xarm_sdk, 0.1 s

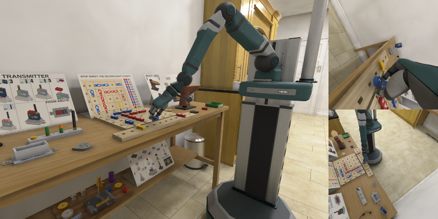R 548 -357 42, 0 -51 -86, 100 -2 1, 5, tips 15 32 124, 16 60 125, 7 44 68. Base. Camera 1106 216 250, -72 -66 -21, -67 74 1
arm.set_servo_cartesian([548.4, -356.5, 42.2, 179.4, 30.8, 88.7])
arm.set_gripper_position(46)
arm.move_thumb(15.3, 31.7, 123.8)
arm.move_index(15.6, 60.1, 124.8)
arm.move_middle(6.5, 43.8, 68.4)
base.move(0.0, 0.0, 0.0)

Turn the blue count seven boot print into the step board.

arm.set_servo_cartesian([535.7, -379.2, 74.9, 179.0, 29.0, 84.5])
arm.set_gripper_position(0)
arm.move_thumb(16.0, 41.1, 121.3)
arm.move_index(16.7, 51.4, 122.0)
arm.move_middle(6.5, 43.8, 65.4)
